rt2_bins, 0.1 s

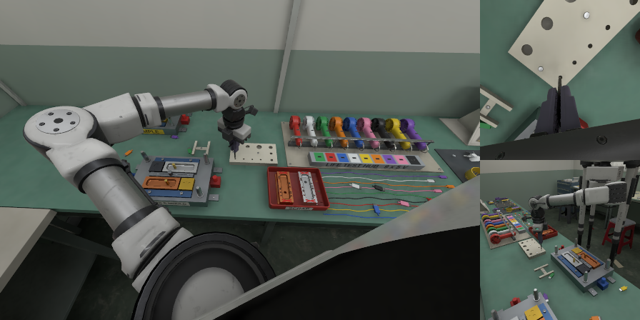R 662 -177 86, 0 0 -100, -87 -50 0, 4. Base. Head -22 52. Camera 240 -28 586, 57 -23 -79, -38 -93 0

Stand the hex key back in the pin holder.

0 128 128 125 128 128 128 254 128 128 128 128 128
